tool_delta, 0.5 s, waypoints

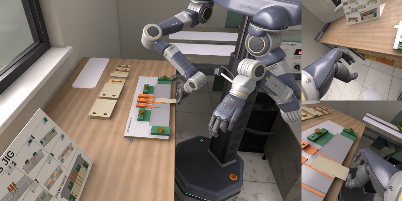R 148 753 1018, -30 95 1, 7 1 100, 29, tips 15 17 107, 16 77 108, 6 43 74, -10 40 66, -22 40 59. L 250 582 609, 1 100 0, 71 0 71, 34, tips 15 -22 125, 24 -71 126, 6 -71 126, -10 -41 66, -21 -39 60. Base. Camera 1578, 0 60 80, 100 -1 0

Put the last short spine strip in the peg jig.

R513501503500500500501t500500500i500500500m500500500r500500500l500500500 L499500500501500500499t501500500i500500500m500500500r500500500l500500500 B500500500
